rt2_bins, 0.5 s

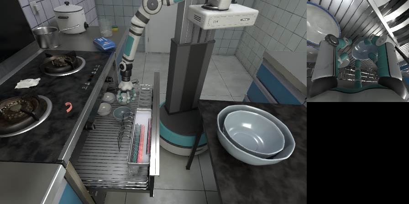R -9 -528 120, 21 -12 -97, 83 -50 24, 61, tips 0 -38 147, 37 -12 146, 23 31 146, -23 31 146, -37 -12 147. Camera 930 -634 906, -71 24 -66, 30 95 2

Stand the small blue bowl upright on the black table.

0 129 128 125 128 128 128 169 128 132 128 125 129 128 126 125 128 130 125 128 133 129 128
